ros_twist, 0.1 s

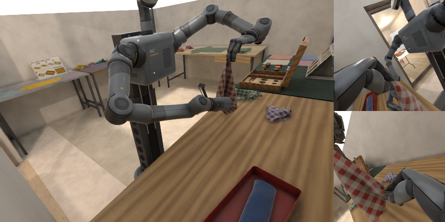R 460 88 971, -28 86 -42, 95 32 1, 0, tips 16 40 124, 24 50 125, 6 48 125, -13 48 121. L 446 168 1179, -29 -36 -89, 30 85 -44, 0, tips 14 -39 124, 24 -51 125, 6 -52 125, -13 -48 121. Base. Camera 749 -716 1379, -58 66 -47, 78 61 -11

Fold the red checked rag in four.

right_twist: {linear: {x: 0.012, y: -0.042, z: 0.043}, angular: {x: -0.22, y: -0.13, z: -0.02}}
right_gripper: {position: 0.000}
right_thumb: {thumb_x: 0.000, thumb_y: 0.000, thumb_z: 0.000}
right_index: {index_x: 0.000, index_y: 0.000, index_z: 0.000}
right_middle: {middle_x: 0.000, middle_y: 0.000, middle_z: 0.000}
right_ring: {ring_x: 0.000, ring_y: 0.000, ring_z: 0.000}
left_twist: {linear: {x: 0.016, y: 0.045, z: -0.023}, angular: {x: -0.09, y: -0.01, z: 0.47}}
left_gripper: {position: 0.000}
left_thumb: {thumb_x: 0.000, thumb_y: 0.000, thumb_z: 0.000}
left_index: {index_x: 0.000, index_y: 0.000, index_z: 0.000}
left_middle: {middle_x: 0.000, middle_y: 0.000, middle_z: 0.000}
left_ring: {ring_x: 0.000, ring_y: 0.000, ring_z: 0.000}
cmd_vel: {linear: {x: 0.000, y: 0.000}, angular: {z: 0.00}}
